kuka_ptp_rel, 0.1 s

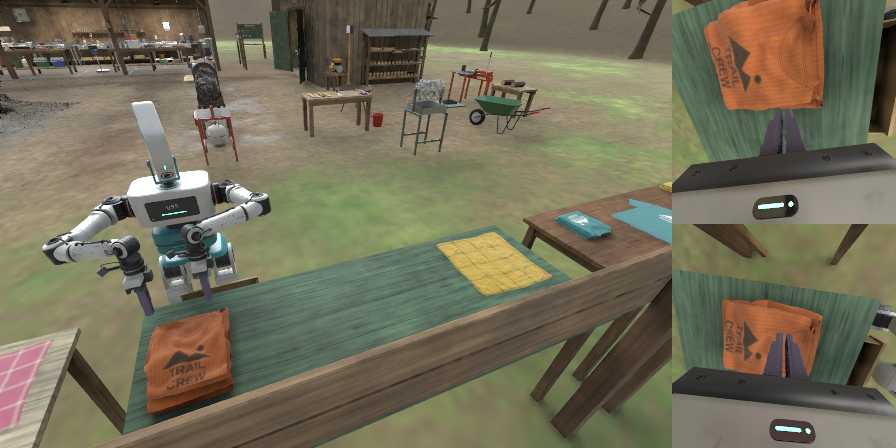R joints 91 23 -78 85 80 -97 -31, 553 -99 1010, 21 0 -98, -98 -1 -21, 6. L joints 102 25 -93 87 90 -87 -27, 550 103 1011, 21 0 -98, -98 -2 -21, 6. Torso joints 362. Base. Camera 1475 274 1884, -78 29 -55, 34 94 1

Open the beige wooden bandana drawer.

R: PTP_REL {A1 -0.02, A2 0.00, A3 -0.01, A4 -0.07, A5 0.00, A6 0.02, A7 -0.06}
R: GRIP(7.9)
L: PTP_REL {A1 -0.02, A2 -0.05, A3 -0.01, A4 -0.09, A5 0.00, A6 0.00, A7 -0.04}
L: GRIP(8.0)
SET_base({forward -24.6, left 0.0, turn_left -0.03})
